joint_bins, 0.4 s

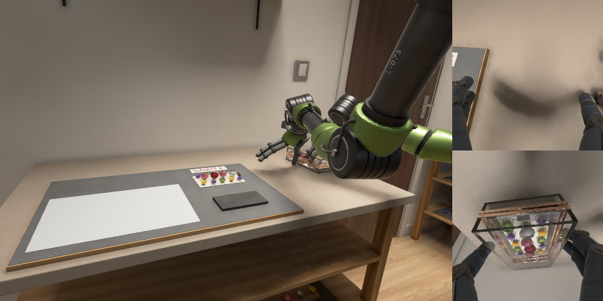R joints -23 14 91 -45 -88 -67, 636 -88 51, 51 10 -85, -13 99 4, 104, tips 0 -61 146, 12 60 147, -12 60 147. L joints -15 17 87 17 -73 99, 660 92 38, 43 28 -86, 13 -96 -25, 126, tips 0 86 139, 12 -85 140, -12 -85 140. Torso joints 627. Base. Camera -140 607 337, 90 -35 -28, -35 -94 4

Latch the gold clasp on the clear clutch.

126 127 125 122 131 130 180 128 128 128 128 128 128 128 128 128 128 128 129 135 130 129 255 128 128 128 128 128 128 128 128 128 128 128 128 128
